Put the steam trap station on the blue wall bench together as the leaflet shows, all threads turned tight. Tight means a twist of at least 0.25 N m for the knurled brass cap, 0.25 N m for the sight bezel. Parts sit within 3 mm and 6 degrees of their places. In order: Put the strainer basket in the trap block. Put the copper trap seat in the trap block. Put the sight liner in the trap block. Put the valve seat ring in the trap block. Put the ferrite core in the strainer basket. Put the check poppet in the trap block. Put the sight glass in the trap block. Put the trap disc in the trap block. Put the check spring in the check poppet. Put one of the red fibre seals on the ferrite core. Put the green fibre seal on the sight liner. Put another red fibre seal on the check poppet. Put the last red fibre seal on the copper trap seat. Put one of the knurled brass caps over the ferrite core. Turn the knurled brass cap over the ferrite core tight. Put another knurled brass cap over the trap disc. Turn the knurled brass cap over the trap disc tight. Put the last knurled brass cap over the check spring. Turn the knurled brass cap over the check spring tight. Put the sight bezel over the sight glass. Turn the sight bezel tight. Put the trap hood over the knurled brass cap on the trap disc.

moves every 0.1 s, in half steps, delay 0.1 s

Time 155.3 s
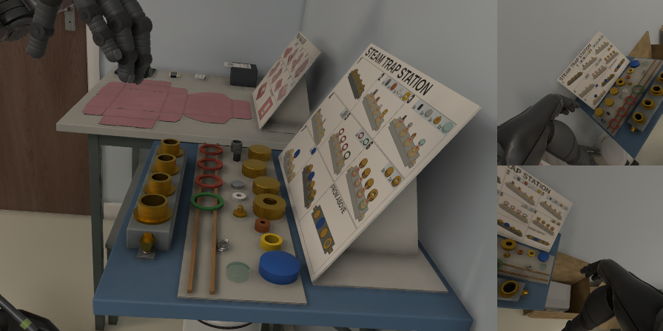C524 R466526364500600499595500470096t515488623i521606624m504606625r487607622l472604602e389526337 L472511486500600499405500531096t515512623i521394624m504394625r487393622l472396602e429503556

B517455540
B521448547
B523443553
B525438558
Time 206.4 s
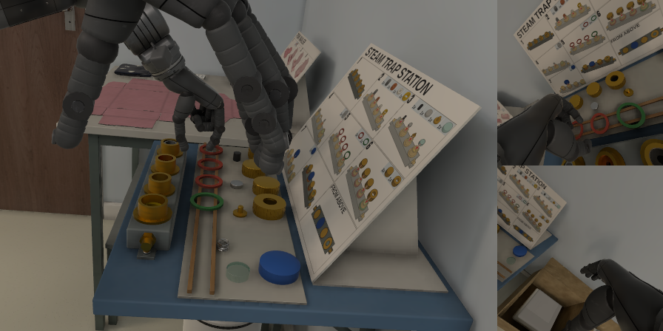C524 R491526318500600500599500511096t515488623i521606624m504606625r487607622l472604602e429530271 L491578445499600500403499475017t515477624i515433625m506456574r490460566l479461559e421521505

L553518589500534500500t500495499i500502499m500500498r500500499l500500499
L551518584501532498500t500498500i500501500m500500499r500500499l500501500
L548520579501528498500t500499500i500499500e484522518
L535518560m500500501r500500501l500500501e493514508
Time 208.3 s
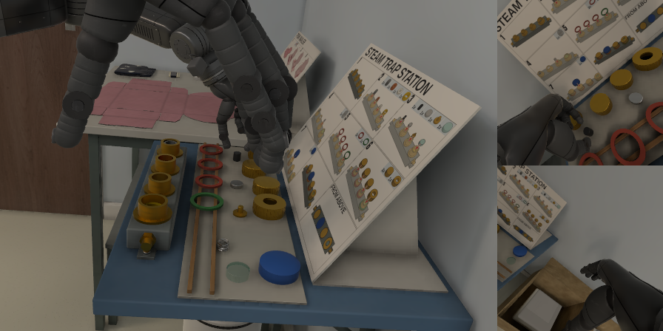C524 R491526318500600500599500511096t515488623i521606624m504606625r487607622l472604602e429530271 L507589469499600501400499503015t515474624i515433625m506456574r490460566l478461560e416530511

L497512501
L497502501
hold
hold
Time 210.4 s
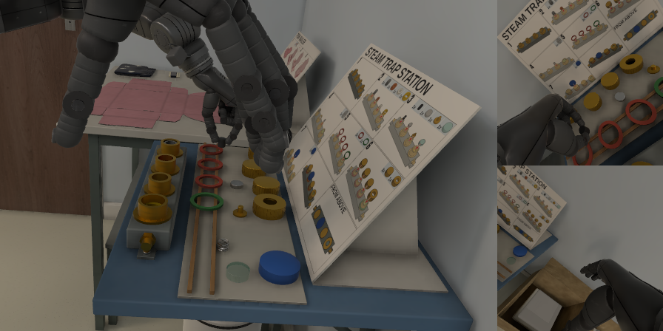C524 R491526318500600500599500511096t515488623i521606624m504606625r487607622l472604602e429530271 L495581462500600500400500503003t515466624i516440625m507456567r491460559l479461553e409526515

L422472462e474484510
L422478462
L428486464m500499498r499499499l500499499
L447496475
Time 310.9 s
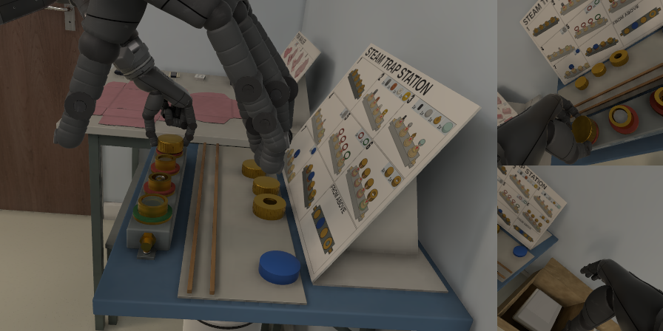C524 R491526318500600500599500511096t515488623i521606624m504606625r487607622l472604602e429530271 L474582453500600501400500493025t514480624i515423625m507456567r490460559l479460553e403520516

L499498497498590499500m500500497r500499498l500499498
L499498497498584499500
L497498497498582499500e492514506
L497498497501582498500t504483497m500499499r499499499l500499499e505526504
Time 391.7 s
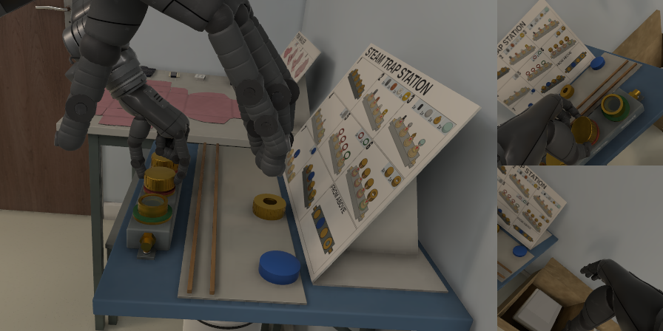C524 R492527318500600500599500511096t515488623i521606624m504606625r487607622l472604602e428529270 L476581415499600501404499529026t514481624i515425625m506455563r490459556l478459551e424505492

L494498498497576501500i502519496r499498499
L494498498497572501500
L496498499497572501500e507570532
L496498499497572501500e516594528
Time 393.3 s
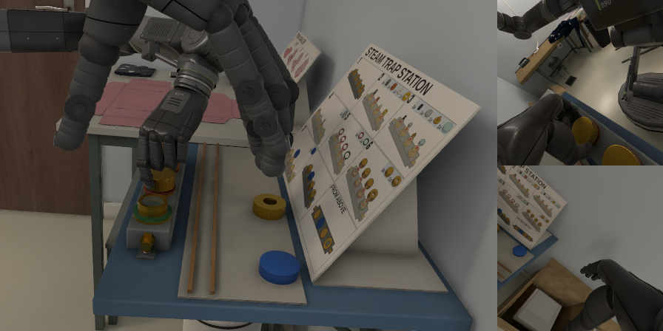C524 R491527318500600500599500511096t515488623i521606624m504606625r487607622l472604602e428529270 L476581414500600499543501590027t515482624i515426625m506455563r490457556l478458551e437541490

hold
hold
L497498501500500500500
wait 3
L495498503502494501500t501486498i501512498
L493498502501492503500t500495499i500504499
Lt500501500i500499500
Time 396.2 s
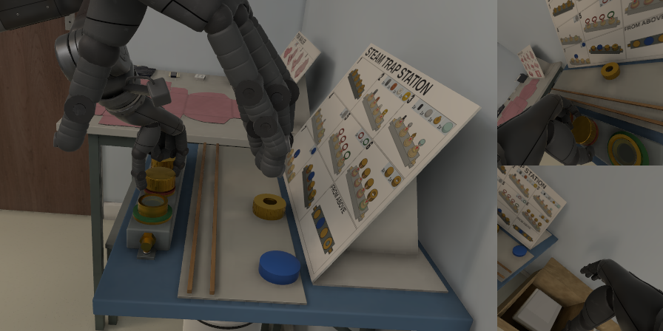C524 R491527317500600500599500511096t515488623i521606624m504606625r487607622l472604602e429530270 L475582414499600500455499410036t515488624i515418625m506456574r490460566l478461560e442511462

L497496501502386501500e499470420
L497496501500402500500e499482437
L497498501500420500500e500492454
L497498501499432502500e485468443
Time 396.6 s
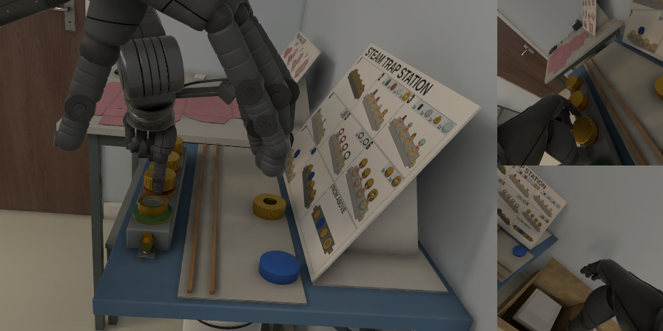C524 R491527318500600500599500511096t515488623i521606624m504606625r487607622l472604602e429529271 L475581414499600500527500404036t515488624i515418625m506456574r490460566l478461560e442507449

L497498501500454500500e481464448
hold
hold
hold
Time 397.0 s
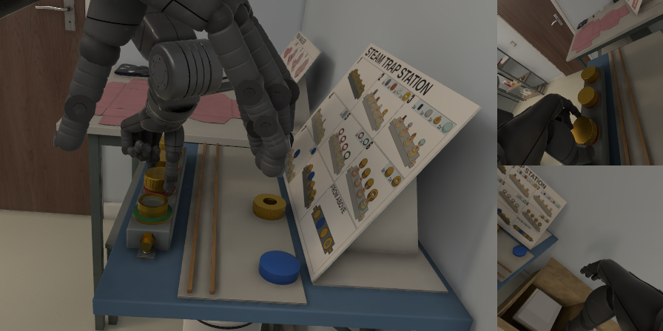C524 R491527317500600500599500511096t515488623i521606624m504606625r487607622l472604602e429530270 L475581414500600500552500415036t515488624i515418625m506456574r490460566l478461560e439502442

hold
hold
L497498501500504500500t500498500i500502500
L497498501500508500500t500495500i500505500
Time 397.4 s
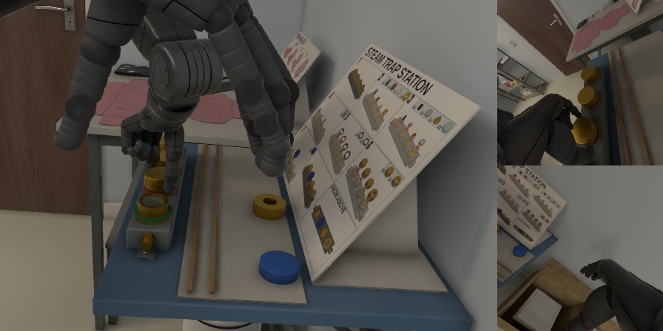C524 R492527318500600500599500511096t515488623i521606624m504606625r487607622l472604602e429530270 L475581414499600500551500414036t515488624i515418625m506456574r490460566l478461560e439502442

Le504508506
Lt500495500i500505500
Lt500496500i499500500
Lt500496500i500499500
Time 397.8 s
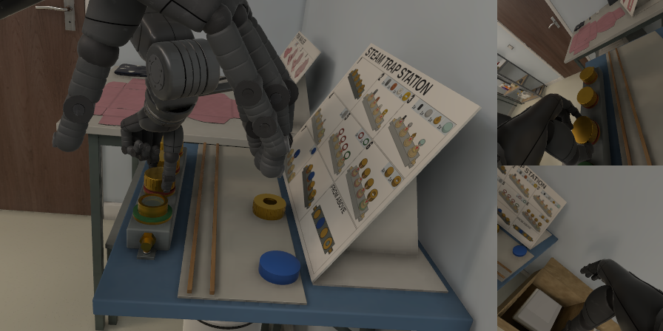C524 R491527318500600500599500511096t515488623i521606624m504606625r487607622l472604602e429530271 L475582414499600500548500413028t515483624i515423625m506456574r490460566l478461560e440503443

Lt500498500i500504500
L497498501500508500500t500491499i501512499m500500498r500500497l501500498
L497498503500546500500t501485497i502517497m500500497e504506520
L497498501498588499500t501484497i502517497m500500497r500500497l501500497
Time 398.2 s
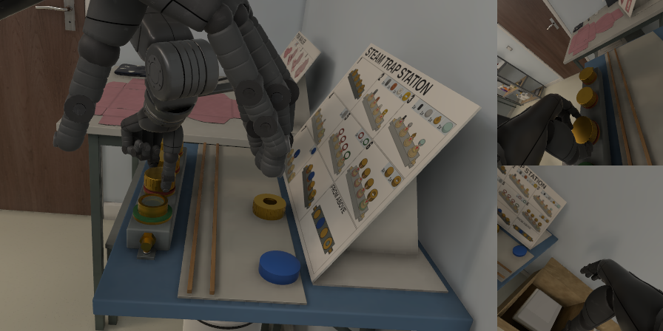C524 R491527318500600500599500511096t515488623i521606624m504606625r487607622l472604602e429530270 L475581414499600500539501408026t515481624i515425626m506456572r490460564l479461558e440503445

L497498501498612499500t501482496i502519496m500500497r500500497
L497498501498618499500m500500497r500500497l501500498
L497498501498618499500m500500497r500500497l500500498e485490571
L497498501498618499500m500500497r500500497l500500498
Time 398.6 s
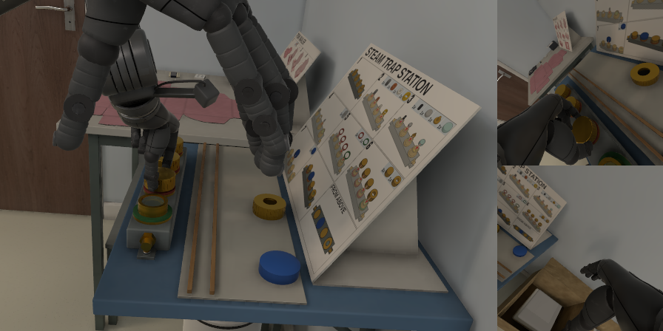C524 R491527318500600500599500511096t515488623i521606624m504606625r487607622l472604602e429530271 L475582414499600500461499408025t516480624i514425625m506456568r490460561l479460555e437499456

L497498501498618499500
L498498499498618499500t500483497m500500497r500499497l500499498
L498498499498618499500e466512605
L496498499498616499500
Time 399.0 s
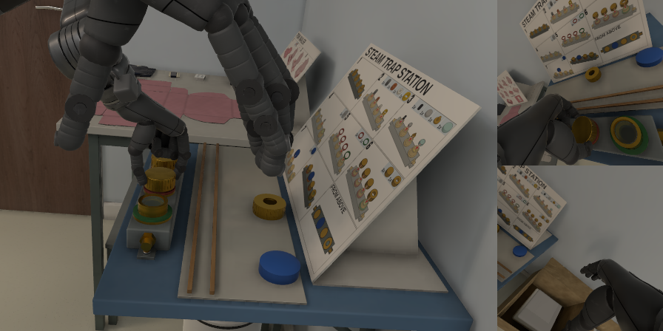C524 R491527318500600500599500511096t515488623i521606624m504606625r487607622l472604602e429530270 L476582414499600500406499465025t514481624i514425625m506456565r490459558l478460553e432500475

L496498499498614499500m500499498r500499499l500499498e459526602
L496498501497610501500
L496498501498598499500e465528569
L496498501498584499500r499499499
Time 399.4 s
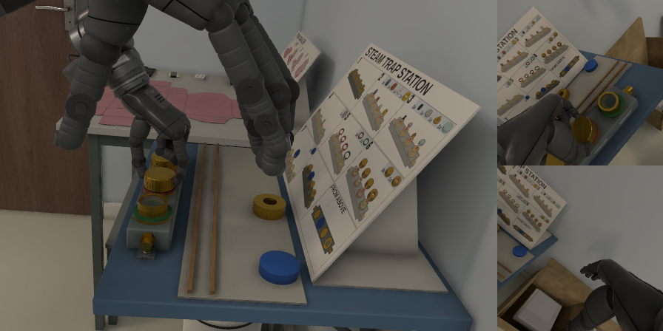C524 R492527318500600500599500511096t515488623i521606624m504606625r487607622l472604602e428530270 L476582414499600500408499538025t514480624i514425625m506455563r490458557l478459551e424506493

L496498499497576501500
L496498499497574501500e498550531
L496498499497572501500e509578532
L496498499497572501500e519600527
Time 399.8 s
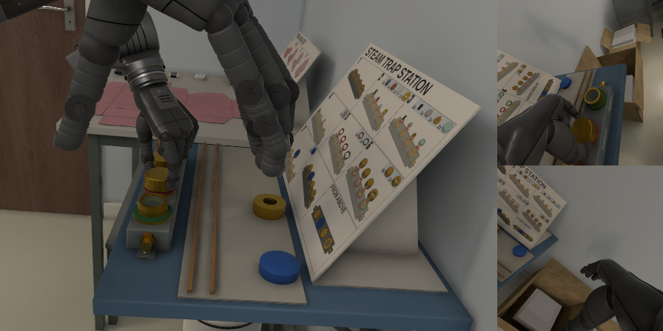C524 R491527318500600500599500511096t515488623i521606624m504606625r487607622l472604602e429530270 L476582414500600500439500579026t513481624i514425625m506455563r489458556l478459551e423515500

L496498499499578502500e525612514
L496498499499588502500e537618491
L496500499499598502500
L496500499499608502500
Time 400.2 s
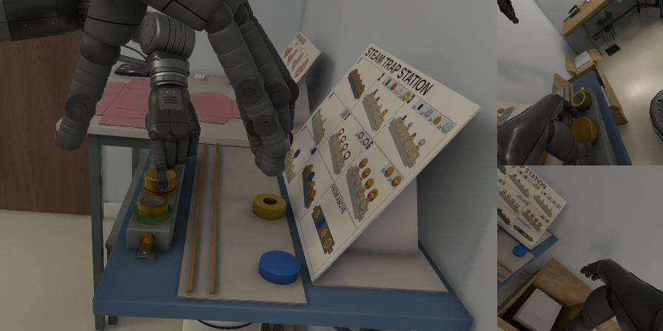C524 R492527318500600500599500511096t515488623i521606624m504606625r487607622l472604602e429530270 L476582414500600500493500600026t514481624i514425625m506455563r489458556l478459551e429536499

L496498499499608502500
L494498498497574501500
L494498500499534502500
hold
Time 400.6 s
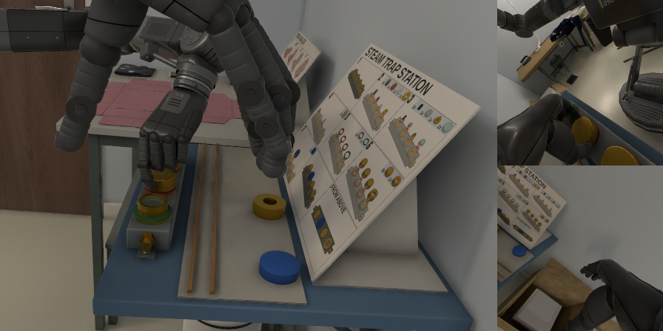C524 R492527318500600500599500511096t515488623i521606624m504606625r487607622l472604602e429530270 L476582414499600499543501590026t514482625i515426625m506455563r489458556l478459551e436541490

L496498501
L496498501500500500500
Lt503482496i502516496
L496498501500498500500t501491499i501508499
L496498501500494500500t500499500i501500500
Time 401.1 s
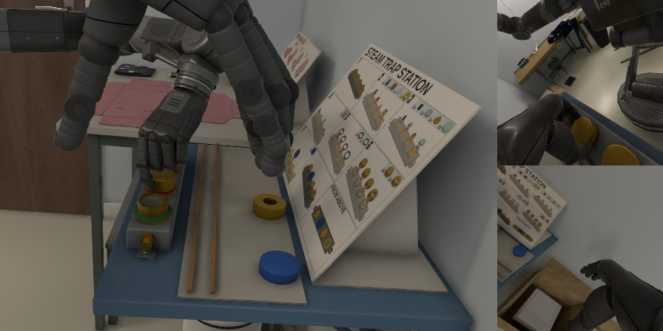C524 R491527318500600500599500511096t515488623i521606624m504606625r487607622l472604602e428530270 L476582414499600500543501590027t514483624i514426625m506455563r489458556l478459551e437541490

L496498501500492500500t500501500i500499500
Lt500501500i500498500
L497500501502474501500t501501500i500498500
L499500502502432501500t501501500i500497500e466484546
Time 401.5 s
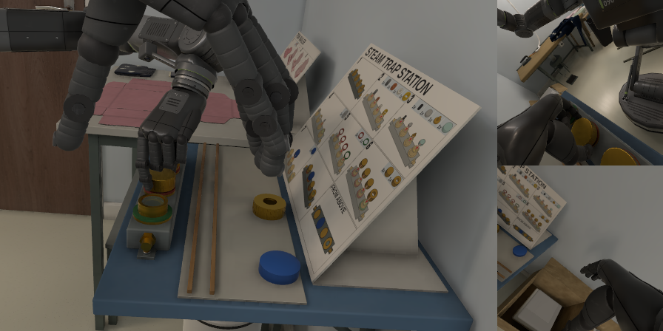C524 R491527318500600500599500511096t515488623i521606624m504606625r487607622l472604602e428530270 L475582414499600500536500593031t513486625i515424625m506455563r489458556l478459551e436540491

L499498504500400500500t501505500i500494500m500501504r500500503l500501503
L497496503500396500500t501504500m500502507r500501504e451456555
L497496503500402500500t501502500m500501508r501503504l501502506
L497496501501408498500m500500506r500501505l501501504e469442524
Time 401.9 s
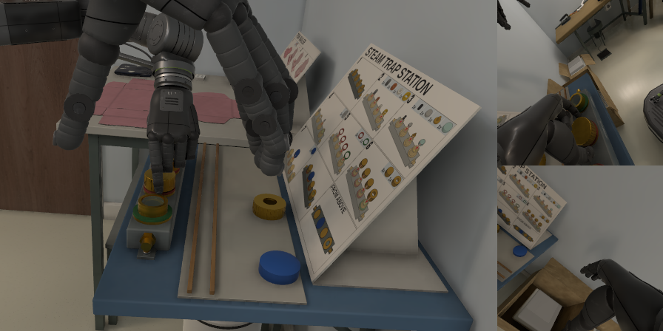C524 R491526318500600500599500511096t515488623i521606624m504606625r487607622l472604602e428529270 L475582414498600501469499595036t514489625i515419625m506457569r490459560l478460554e427533502

L498498499499414497500t501499500m500499504r500501505l500500502
L498498499498416499500r500499503l500500502e493446496
L498498499500416500500m500500502r500500502
L497496501500414500500r500500502l501500502
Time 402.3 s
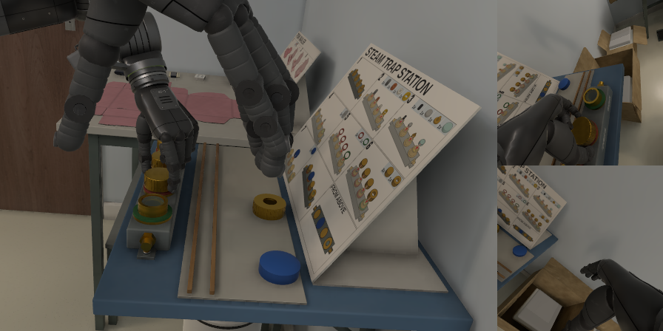C524 R491527318500600500599500511096t515488623i521606624m504606625r487607622l472604602e429530270 L475582414499600500422499562036t515488625i515418625m506456574r490459565l478461558e425523501

L497498501500408500500e527466456
L497498501502398501500
L498498499502388501500
L500496500502382501500e555474400
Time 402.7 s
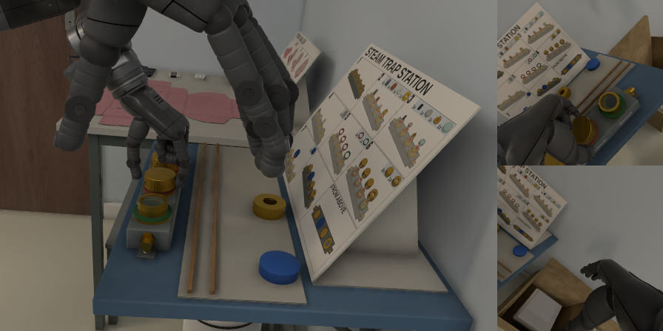C524 R492527318500600500599500511096t515488623i521606624m504606625r487607622l472604602e429530271 L475582414499600499400499499036t515488625i515418625m506457574r490460566l479461559e432517490

L500498500502380501500
L497498501502380501500
L496500501502380501500e537486392
L496498501504380501500e526482399
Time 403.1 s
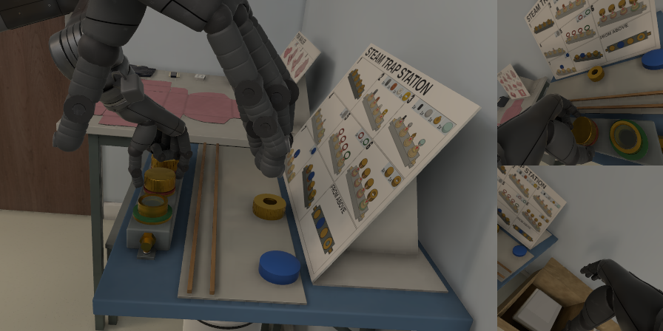C524 R491527317500600500599500511096t515488623i521606624m504606625r487607622l472604602e429530270 L476582414499600499432499426036t515488625i515418625m506457574r490460566l479461559e441514471

L496496501503380503500e514472404
L496498501501380503500e506472409
L497496501502390501500e497468423
L497498501500410500500e501488446
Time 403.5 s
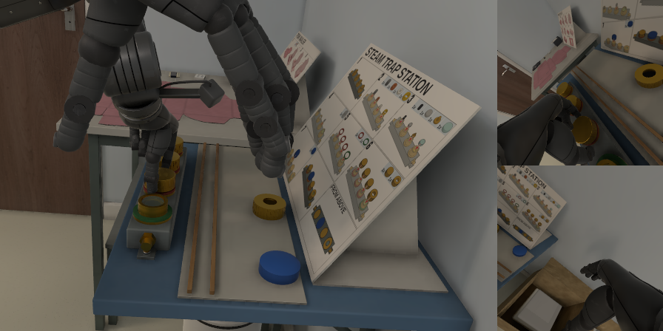C524 R491527317500600500599500511096t515488623i521606624m504606625r487607622l472604602e429530270 L475582414499600500506500400036t515488625i515418625m506457574r490460566l479461559e442508453

L497498501499428502500e500494460
L497500503499436502500e488472446
L499496502500456500500e480458445
L497496501501480498500
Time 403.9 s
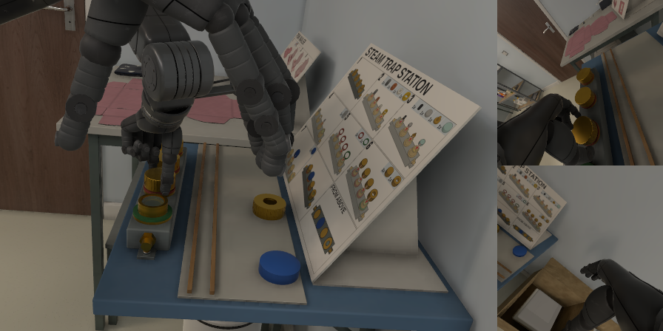C524 R492527318500600500599500511096t515488623i521606624m504606625r487607622l472604602e429530271 L476582414499600500549500413036t515488625i515418625m506457574r490460566l479461559e440503444

L496496501500496500500
hold
hold
hold
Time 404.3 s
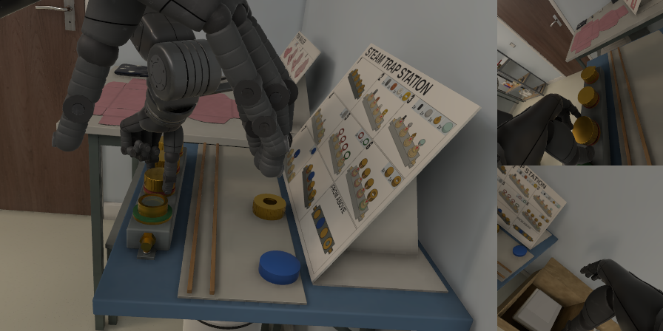C524 R491527318500600500599500511096t515488623i521606624m504606625r487607622l472604602e429529270 L475582414499600500551500414036t515488625i515418625m506457574r490460566l479461559e440502443

L497498501500504500500t500499500i501502500
L497498501500508500500t500495500i501505500e503506505
Li500505500e504508508
Lt500496500i500505500
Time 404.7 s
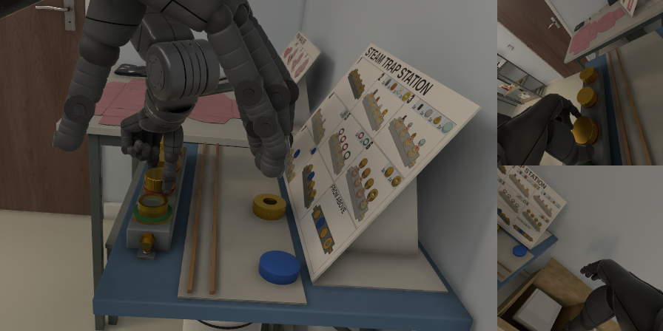C524 R491527317500600500599500511096t515488623i521606624m504606625r487607622l472604602e429530270 L475582414499600500547501412030t515485625i515422625m506457574r490460566l479461559e440503444

Lt500496500i500505500
Lt500496500i500500499
Lt500498500i500503500
L497498501500508500500t500491499i501510499m500500498r500500498l500500499
L497500501500546500500t501485497i502517497m500500497r500500497l500500497e505510525
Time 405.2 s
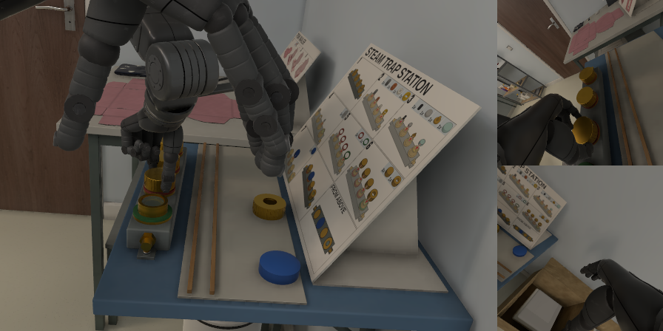C524 R491527318500600500599500511096t515488623i521606624m504606625r487607622l472604602e429530270 L475582414499600500547501412028t515483625i515423625m506457574r490460566l479461559e440503444

L497498501498588499500t501483496i502518496m500500497r500500497
L497498501498612499500t501482496i502519496m500500497r500500497l501499498
L499498502498618499500t500483497i502519496m500500497r500500497l501499498
L498498499498620499500m500500497r500500497l501499498e481482565
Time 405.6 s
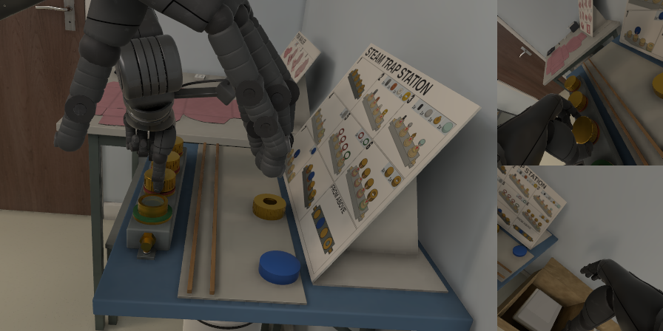C524 R491527318500600500599500511096t515488623i521606624m504606625r487607622l472604602e429530270 L475582414499600500490500400026t516482624i515425625m506457570r490460562l479460556e438501453

L498498499498620499500m500500497r500500497l500500498e483496585
L498498499498618499500
L498498499498618499500m500500497r500499497l500500498
L496498499498618499500e464512604
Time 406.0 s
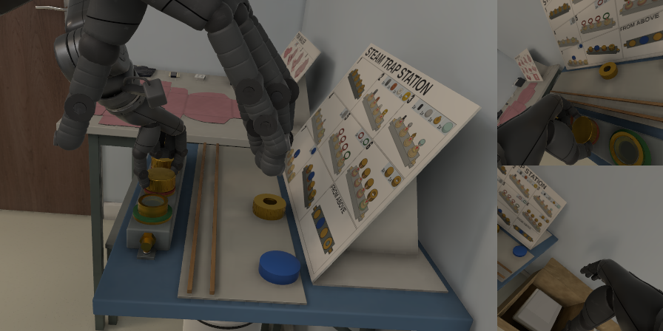C524 R492527318500600500599500511096t515488623i521606624m504606625r487607622l472604602e429529270 L476582414499600500420499439026t514481624i514425625m506457567r490460559l479460553e434500471

L496498499498618499500m500500497l500499498
L496498499497614501500m500499498r500499499e457526602
L496498501497610501500
L496498501498598499500e465528569
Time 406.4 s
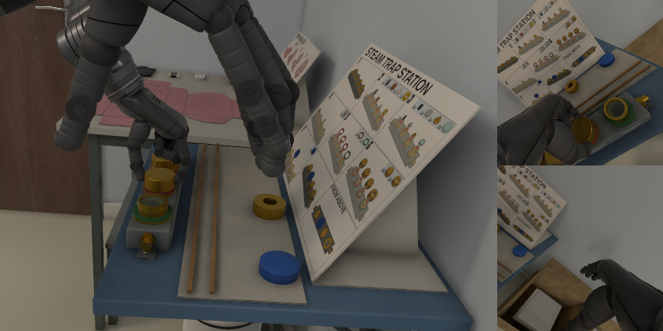C524 R492527318500600500599500511096t515488623i521606624m504606625r487607622l472604602e428530270 L476582414499600501401499515026t513481624i514425625m506456563r490459557l478459551e426505490

L496500501497584501500t503483497m500499499r499499499
L496498499497576501500
L496498499497574501500e495548534
L496498499497572501500e506576533
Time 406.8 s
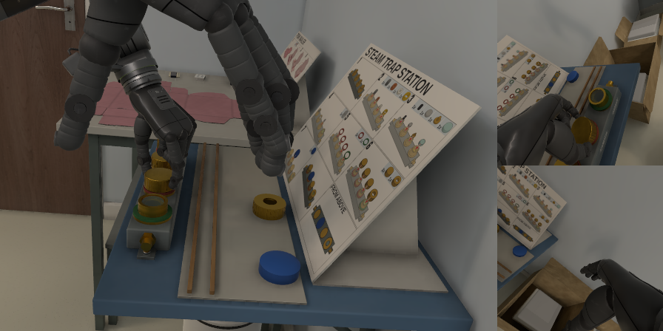C524 R492527318500600500599500511096t515488623i521606624m504606625r487607622l472604602e428530270 L476582414500600501426499568027t513482624i514425625m506455562r490458556l478458551e423512498

L496498499497572501500e517600526
Re498498499 L496498499499576504500e526612511
L496500499499588504500e534618492
L496498501499598504500
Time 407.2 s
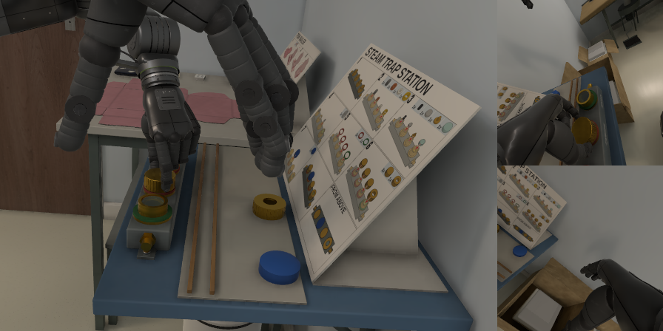C524 R492527318500600500599500511096t515488623i521606624m504606625r487607622l472604602e428529270 L476582414500600501469499595027t514482624i514426625m506455562r490458556l478458551e427532501

L494500500499608502500
L494500500499608502500
L496498501497574501500
L496498501497532501500
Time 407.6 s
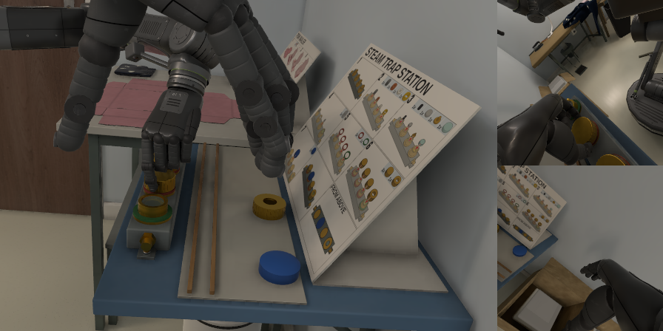C524 R492527317500600500599500511096t515488623i521606624m504606625r487607622l472604602e428529270 L476582414499600500539501592027t514482625i514426625m506455562r490458556l478458551e436541490

hold
hold
hold
L497498501500500500500
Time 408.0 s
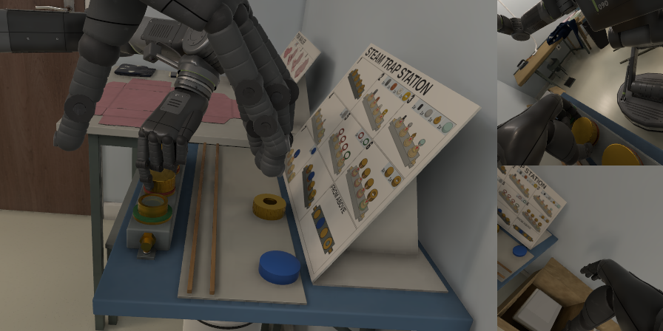C524 R491527318500600500599500511096t515488623i521606624m504606625r487607622l472604602e428529270 L476582414499600499545501589027t514483625i515426625m506455562r490458556l478458551e437541489

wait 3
L497498501500500500500
hold
Lt503481496i502517496
hold
Lt502487498i501512498
L496498501500494500500t501496500i501504500
L495498503500490500500t500501500i500499500
L495498503t500501500i500498500
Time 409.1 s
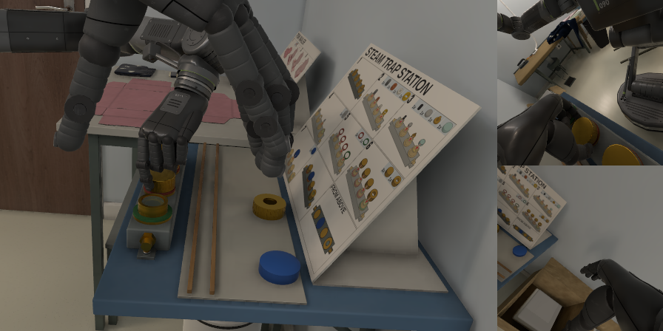C524 R492527318500600500599500511096t515488623i521606624m504606625r487607622l472604602e428529270 L476582414499600500542501591029t514484625i515426625m506455562r490458556l478458551e436541490

L497498503500488500500t501501500i500498500
L497500501502450501500t500502500i500498500
L499500502502412501500t501505500i500494500m500501502r500501502l500501501e456480557
L497496503500396500500t500504500m500502507r500500504l500501503
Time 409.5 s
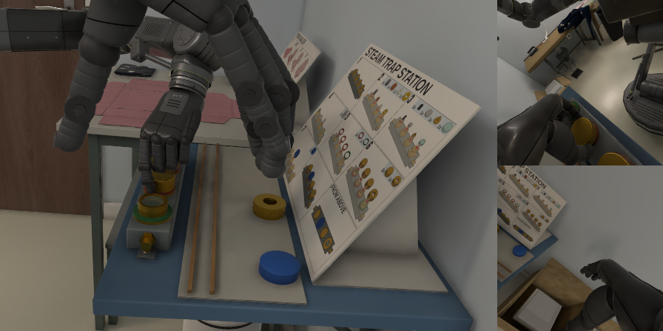C524 R492527317500600500599500511096t515488623i521606624m504606625r487607622l472604602e428529270 L476582414499600501513499599034t514487625i514422625m506455563r490458557l478459551e432540496

L497494503499398497500t501502500m500502507r500501503e456450547
L497498501499404497500m500501507r500501506l501501506
L498498499500410500500t500499500m500500505
L498498499500414500500t500499500m500499504r500501505l500500503e489452501
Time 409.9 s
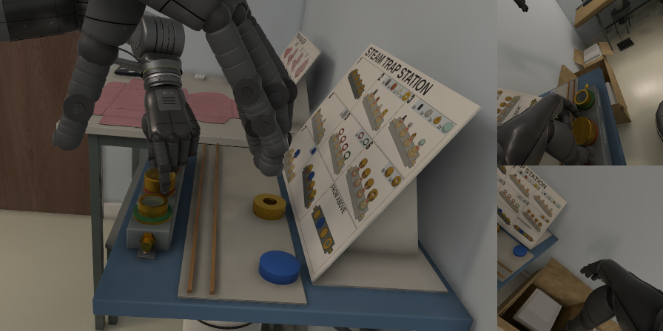C524 R491527318500600500599500511096t515488623i521606624m504606625r487607622l472604602e428529270 L475582414499600500448499586036t515489625i515418625m506457572r490459563l478460557e425530503

L498496499500416500500r500500502l500500502e500446487
L498496499500416500500r500500502
L497498501500412500500
L497498501500404500500e534468446
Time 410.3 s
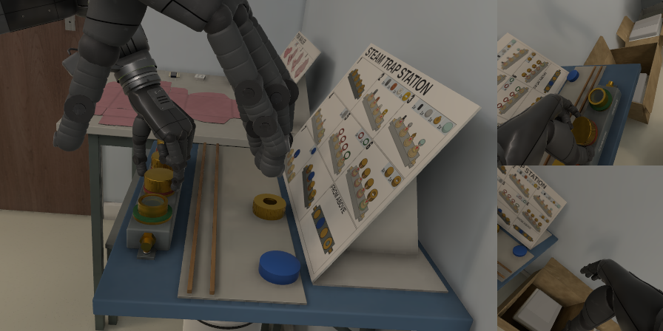C524 R491527318500600500599500511096t515488623i521606624m504606625r487607622l472604602e428529270 L475582414498600500410499543036t515488625i515418625m506456574r490460566l478460559e427522499

L499498502500394500500
L500496500503386499500
L498498499502382501500e555480400
L498498499502380501500
